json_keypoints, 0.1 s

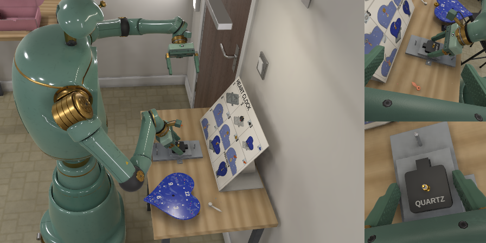R 450 -70 39, 60 -1 -80, -2 -100 -1, 74. L 494 140 282, 4 -83 -56, -100 -5 1, 110. Base. Camera 185 -1157 1252, 18 70 -69, 98 -17 7
{"right": {"points": [378.4, -69.4, 134.8, 451.5, -23.2, 39.1, 449.4, -117.6, 38.6]}, "left": {"points": [489.6, 239.2, 349.9, 429.3, 136.6, 283.2, 559.1, 143.5, 281.8]}, "base": [0.0, 0.0, 0.000]}

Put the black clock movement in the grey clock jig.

{"right": {"points": [378.1, -70.8, 135.4, 451.3, -24.5, 39.7, 449.1, -119.1, 39.1]}, "left": {"points": [490.1, 238.3, 349.9, 429.8, 135.7, 283.2, 559.6, 142.6, 281.8]}, "base": [-0.1, 0.0, 0.000]}
